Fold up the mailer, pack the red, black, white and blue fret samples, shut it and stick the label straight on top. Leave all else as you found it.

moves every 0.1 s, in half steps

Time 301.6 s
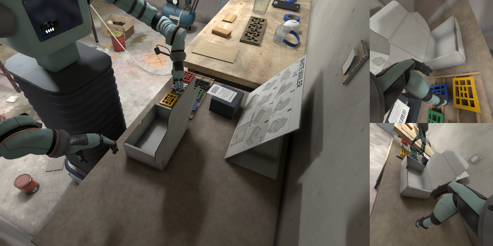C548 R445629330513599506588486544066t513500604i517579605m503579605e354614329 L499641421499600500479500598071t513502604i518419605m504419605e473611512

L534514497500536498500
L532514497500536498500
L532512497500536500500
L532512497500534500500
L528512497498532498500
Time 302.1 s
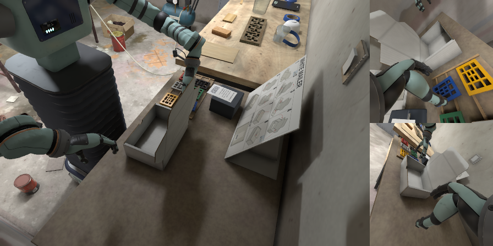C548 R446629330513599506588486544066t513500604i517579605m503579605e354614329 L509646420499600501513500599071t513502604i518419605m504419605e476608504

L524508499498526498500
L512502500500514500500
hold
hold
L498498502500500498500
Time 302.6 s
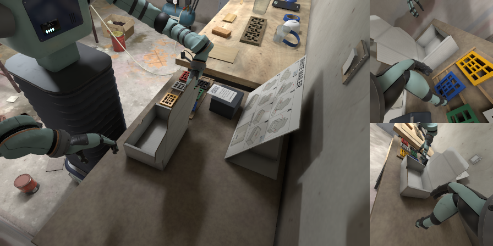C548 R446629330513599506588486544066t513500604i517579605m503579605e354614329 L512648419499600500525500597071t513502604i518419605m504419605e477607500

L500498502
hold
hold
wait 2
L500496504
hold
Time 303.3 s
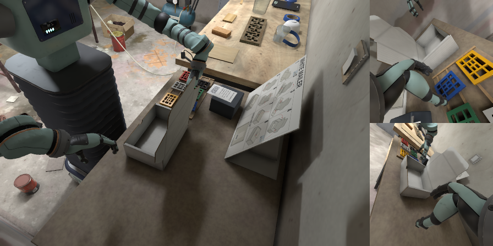C548 R445629330513599506588486544066t513500604i517579605m503579605e354614329 L512648419500600500525500597071t513502604i518419605m504419605e477607500

hold
hold
L496520500
L496540500
L496544500
L496540502
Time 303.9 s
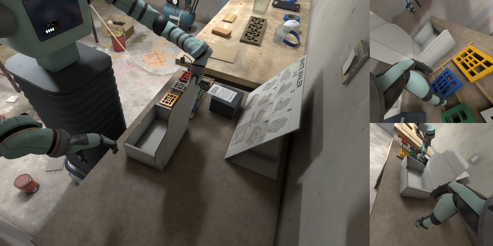C548 R446629330513599506588486544066t513500604i517579605m503579605e354614329 L512655419500600500525500597071t513502604i518419605m504419605e476610498

L496532502
L496522502
L498510502
L498502502
Lm500499500
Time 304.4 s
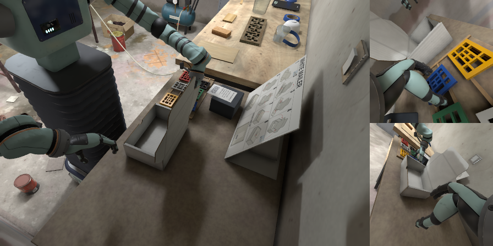C548 R445629330513599506588486544066t513500604i517579605m503579605e354614329 L511660419500600499525500597071t513502604i518419605m504419605e474613498

hold
Lt500497500i500502500m500503501
Lt500495500i500504500m500506501
Lt500495500i500504500
Lt500495500i500504500
Lt500495500i500504500m500505500
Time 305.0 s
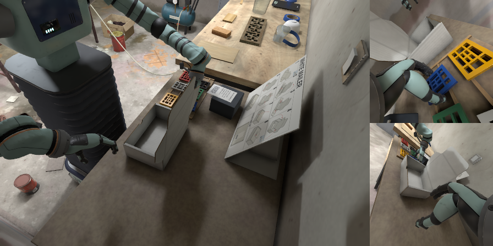C548 R445629330513599506588486544066t513500604i517579605m503579605e354614329 L511660419500600499525501597062t513497605i517423605m504421605e474613497

Lt500495500i500504500
Lt500495500i500504500m500505500
Lt500501500i500499500m500505500
Lt500501500i500499500
Lm500505501
Lm500505501
hold
Lm500505500
hold
Lm500505500
hold
Lm500505500
Lt500498500i500501500m500501500
Lt500493500i500504500m500502500
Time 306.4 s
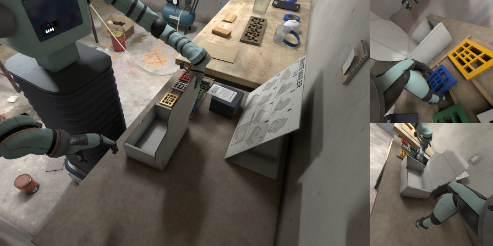C548 R445629330513599506588486544066t513500604i517579605m503579605e354614329 L511660419500600499525501597057t513495604i518425605m504426605e474613497

Lt500489500i500507500m500503500
L498498504t500489500i500507500m500505500
L498480502t501489499i500508500m500506500
L494458500
L478434493500502500500
L459424484500504500500i500507500e510482506
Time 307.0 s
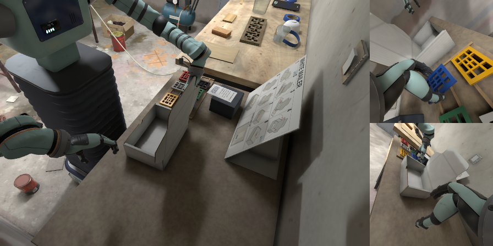C548 R446629330513599506588486544066t513500604i517579605m503579605e354614329 L510654419500600500525500597054t513493604i518427605m504427605e476610500

L451428468500504500500e512484490
L450442450500506502500e513486469
L453466428500508502500
L457486410500508500500
L458494404500508500500
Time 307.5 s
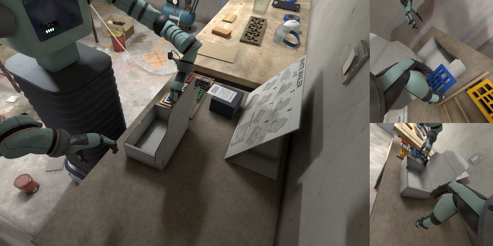C548 R446629330513599506588486544066t513500604i517579605m503579605e354614329 L497641402500600501532499595054t513493604i518427605m504427605e478607489

L456496404498508500500
L456496404498508500500
L458498408498508500500
L467506425498506498500
L474520445498504498500
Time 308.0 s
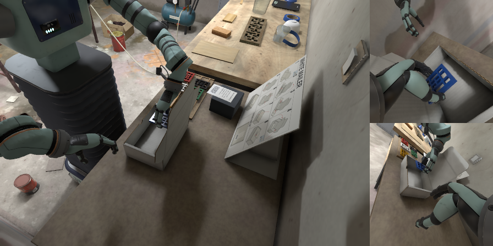C548 R445629330513599506588486544066t513500604i517579605m503579605e354614329 L486641376500600501538500592054t513493604i518427605m504427605e474604465

L487540470
L496558490
L498562500
L498556504
L498544504500500500500t499489500
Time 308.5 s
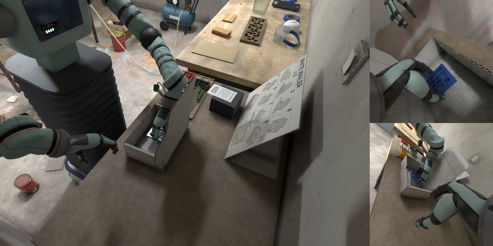C548 R446629330513599506588486544066t513500604i517579605m503579605e354614329 L484655372500600500539500592054t513493604i518427605m504427605e468608459

L498532504
L500524502
L500518502
L500510504
hold
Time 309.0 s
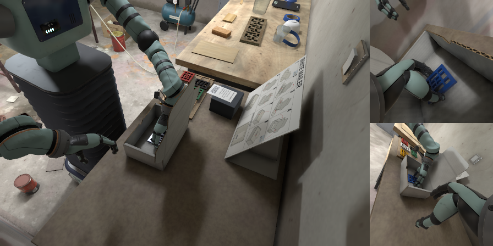C548 R445629330513599506588486544066t513500604i517579605m503579605e354614329 L484663372500600500539500592054t512493605i518427605m504427605e466609458

hold
hold
L500498502500500500500
hold
Lt501489499
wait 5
Lt501489500i499506500
Lt501495500i500503500m500502500
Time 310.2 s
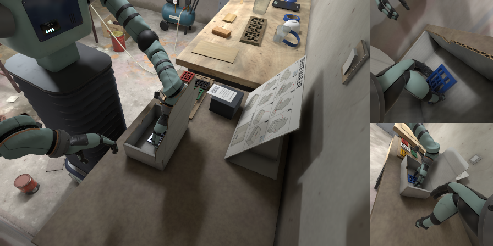C548 R445629330513599506588486544066t513500604i517579605m503579605e354614329 L484663372500600500539500592054t513493605i518427605m504427605e466609458

L498498504t500501500i501500500m500499500
Li500499500
Lt500501500i500498500m500498500
L498498504t500502500i500497500m500497500
Lt500503500i500496500m500496500
Lt500507500i500492500m500491500
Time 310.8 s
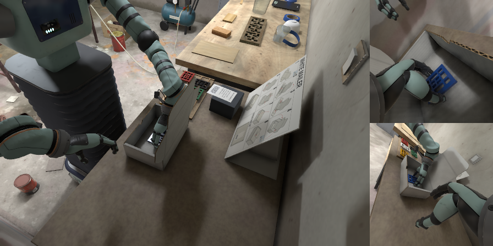C548 R445629330513599506588486544066t513500604i517579605m503579605e354614329 L484663372500600500539500592059t513496604i518425605m504425605e466609458

Li500491499m500490500
Li500496500
Li500501500m500494500
Li500502500
Lm500498501
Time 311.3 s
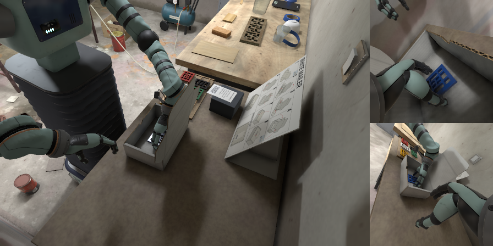C548 R445629330513599506588486544066t513500604i517579605m503579605e354614329 L484663372500600500539500592074t513503604i518419605m504414605e466609458

L498492502
L498486502m500501501
L500470504m500504500
L500450504m500505500
L498430504
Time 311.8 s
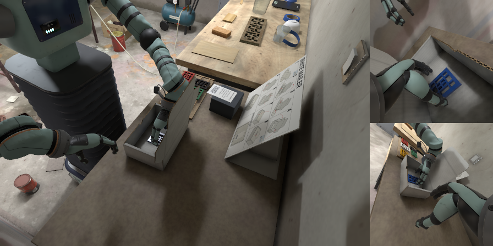C548 R445629330513599506588486544066t513500604i517579605m503579605e354614329 L484655372500600500539500592072t513503604i518419605m504418606e468608459

L498414504
L503422518
L510444540
L514466565
L521484591
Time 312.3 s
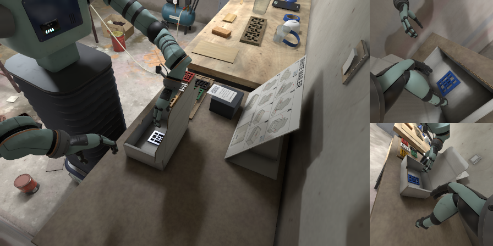C548 R445629330513599507588486544066t513500604i517579605m503579605e354614329 L486640380500600500539500592072t513503604i518419605m504419606e475605469

L522496593
L517498577
L514498562
L512498556
L512498556
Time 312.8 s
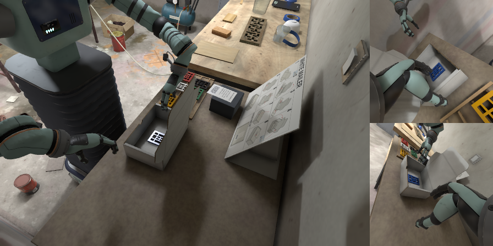C548 R445629330513599506588486544066t513500604i517579605m503579605e354614329 L491640401500600500539500592072t513503604i518419605m504419606e478607488

L512498558
L512498558
L512496558500502500500
L512498558
L512498556
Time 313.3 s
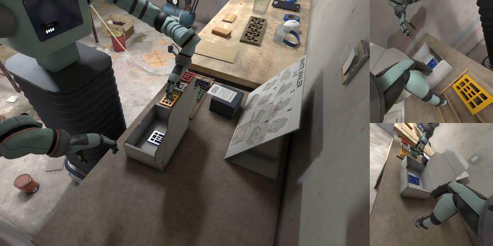C548 R445629330513599506588486544066t513500604i517579605m503579605e354614329 L495640417500600499540500592072t513503604i518419605m504419606e478607501

L512496556
L512496556
L515502567
L519510585
L521518589e478502557
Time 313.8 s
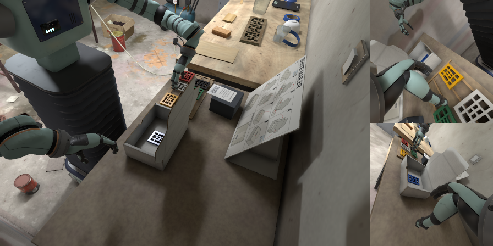C548 R446629330513599506588486544066t513500604i517579605m503579605e354614329 L500641436500600499540500592072t513503604i518419605m504419606e475606516

L519526585e476506549
L515528571e477504539
L512524556e483502527
L505514536e491502514
L501504514
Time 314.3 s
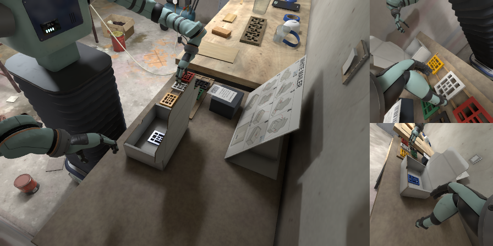C548 R446629330513599506588486544066t513500604i517579605m503579605e354614329 L504648451500600499540500592072t513503604i518419605m504419606e469607526

hold
hold
hold
hold
L496520500t500498500i500502500m500502499
L496540500t500494501i500505501m500501500
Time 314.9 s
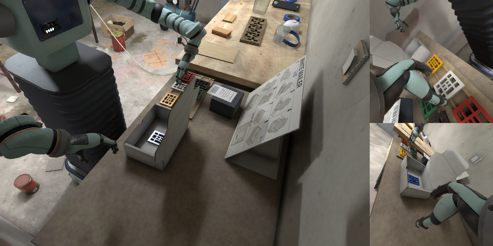C548 R446629330513599506588486544066t513500604i517579605m503579605e354614329 L504648451500600500540500592072t513503604i518419605m504419606e469608526

L494544498500502500500t500499500i500501500m500501500
L494540498
L496532500
L498522502
L498510500
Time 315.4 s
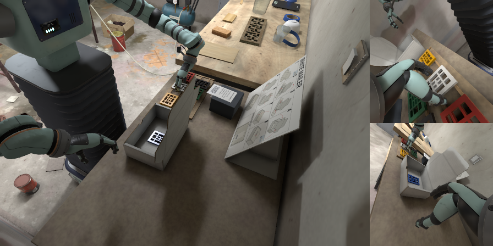C548 R446629330513599506588486544066t513500604i517579605m503579605e354614329 L503660450500600500541500591069t513501605i518420605m504420605e466613524

L498502500
hold
hold
Lt500495500i500506500m500505500
hold
Lt500495500i500506500m500505500
